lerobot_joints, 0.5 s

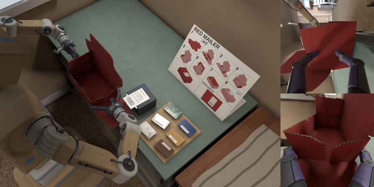R joints 40 51 -63 98 -26 27 131, 391 -103 791, 16 96 -24, 99 -17 0, 126, tips 0 -86 138, 0 89 137. L joints 73 41 -93 68 -24 67 45, 432 127 853, -18 -98 -13, 2 13 -99, 45, tips 0 31 146, 0 -31 147. Torso joints 386. Base. Camera -7 -754 1985, 39 37 -84, 69 -73 0
{"right_j1.pos": 39.9, "right_j2.pos": 51.2, "right_j3.pos": -62.5, "right_j4.pos": 98.3, "right_j5.pos": -26.0, "right_j6.pos": 27.0, "right_j7.pos": 131.1, "right_grip.pos": 100, "right_thumb_x.pos": 0.0, "right_thumb_y.pos": -86.2, "right_thumb_z.pos": 137.8, "right_index_x.pos": 0.0, "right_index_y.pos": 89.1, "right_index_z.pos": 136.9, "left_j1.pos": 72.6, "left_j2.pos": 40.9, "left_j3.pos": -93.0, "left_j4.pos": 68.2, "left_j5.pos": -23.7, "left_j6.pos": 67.4, "left_j7.pos": 44.6, "left_grip.pos": 36, "left_thumb_x.pos": 0.0, "left_thumb_y.pos": 30.7, "left_thumb_z.pos": 146.2, "left_index_x.pos": 0.0, "left_index_y.pos": -31.2, "left_index_z.pos": 146.6, "t1.pos": 386.4, "forward.pos": 0.0, "left.pos": 0.0, "turn_left.pos": 0.0}

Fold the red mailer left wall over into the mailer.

{"right_j1.pos": 40.2, "right_j2.pos": 51.2, "right_j3.pos": -62.4, "right_j4.pos": 98.6, "right_j5.pos": -26.2, "right_j6.pos": 27.0, "right_j7.pos": 131.4, "right_grip.pos": 100, "right_thumb_x.pos": 0.0, "right_thumb_y.pos": -59.5, "right_thumb_z.pos": 147.5, "right_index_x.pos": 0.0, "right_index_y.pos": 46.1, "right_index_z.pos": 149.4, "left_j1.pos": 83.3, "left_j2.pos": 44.8, "left_j3.pos": -97.1, "left_j4.pos": 84.5, "left_j5.pos": -30.9, "left_j6.pos": 47.0, "left_j7.pos": 48.8, "left_grip.pos": 36, "left_thumb_x.pos": 0.0, "left_thumb_y.pos": 31.4, "left_thumb_z.pos": 146.1, "left_index_x.pos": 0.0, "left_index_y.pos": -31.0, "left_index_z.pos": 147.3, "t1.pos": 386.0, "forward.pos": 0.0, "left.pos": 0.0, "turn_left.pos": 0.0}
